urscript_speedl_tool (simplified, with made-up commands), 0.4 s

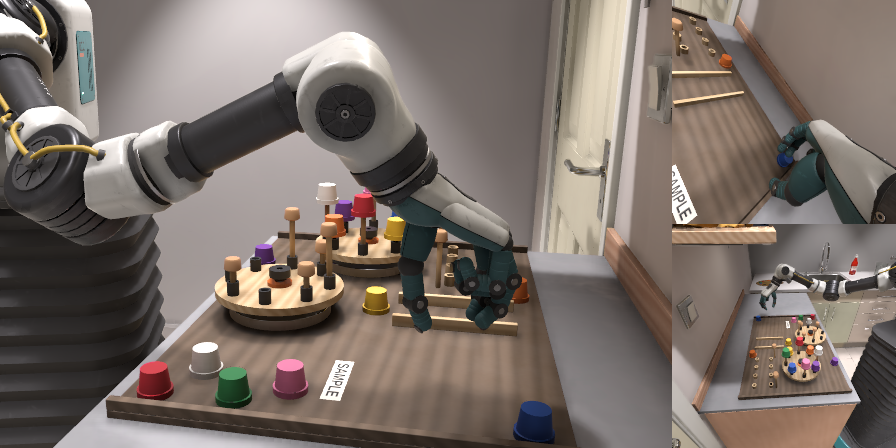R 105 236 562, 0 100 -1, 96 0 28, 39, tips 15 20 124, 24 74 125, 6 74 125, -10 40 66, -21 39 60. Base. Camera 350, 0 26 96, 100 0 0

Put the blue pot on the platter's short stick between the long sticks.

speedl(in_tool([0.000, 0.001, 0.000, 0.00, 0.00, 0.00]), a=5)
rq_move(152)
set_thumb([0.000, 0.000, 0.000])
set_index([0.000, 0.000, 0.000])
set_middle([0.000, 0.000, 0.000])
set_ring([0.000, 0.000, 0.000])
set_little([0.000, 0.000, 0.000])
set_base([-0.002, -0.105, 0.104])
